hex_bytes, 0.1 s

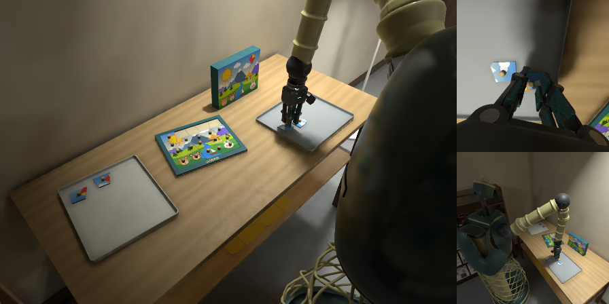R 244 801 1017, 0 100 0, -87 0 -50, 22. Base. Camera 859, 0 69 72, 100 0 0

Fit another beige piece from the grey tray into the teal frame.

7FD7FC826800800800CF1800800800
